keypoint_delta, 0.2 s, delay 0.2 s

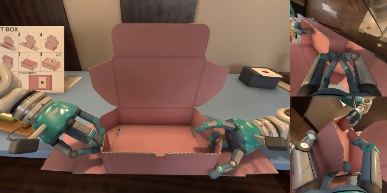R 137 260 210, -97 24 0, -2 -12 99, 126, tips 0 -75 120, 48 0 123, 0 88 115, 17 0 77. L -108 241 189, 71 71 -1, -30 30 -91, 11, tips 0 12 123, 10 0 122, 0 -12 123, -12 0 123. Base. Head 2 31. Camera 1127, 0 52 85, 100 0 0

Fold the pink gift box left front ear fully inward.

R501509499499499500500496500t500510504i500500500m500494504r496500506 L538485504461529502479522501t500500500i502500501m500499500r500500500 B500500500 E501499
